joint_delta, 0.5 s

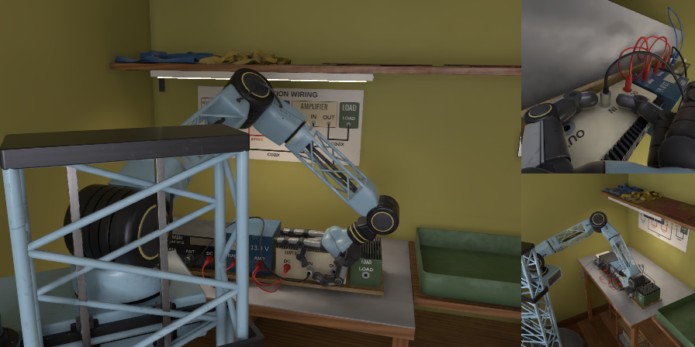R joints 45 65 -48 98 -105 -93 3, 345 -542 53, 53 47 -71, 43 57 70, 28, tips 0 -29 158, 30 126 156, 0 23 160, -30 126 156. Torso joints 539. Base. Camera -719 98 636, 88 -41 -24, -41 -91 1

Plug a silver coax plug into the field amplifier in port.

R506494494495491492502510t500495499i500500500m500508500r500500500 B500500500
